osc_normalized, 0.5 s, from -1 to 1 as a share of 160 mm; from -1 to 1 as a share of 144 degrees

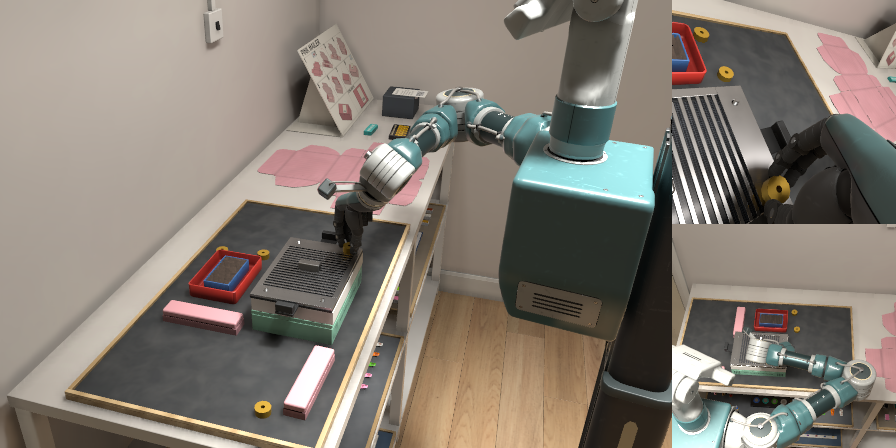R 431 -150 111, 1 1 -100, 73 -69 0, 17, tips 14 29 124, 24 61 126, 5 61 126, -10 42 56, -22 42 51. Base. Camera 20 855 743, 35 -81 -48, -91 -41 2

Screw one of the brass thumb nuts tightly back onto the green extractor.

[0.002, -0.006, 0.026, -0.002, 0.002, 0.192, 0.53, -0.021, -0.123, 0.032, 0.010, 0.074, 0.018, 0.000, 0.067, 0.024, 0.000, 0.000, 0.000, 0.000, 0.000, 0.000, 0.000, 0.000, 0.000]
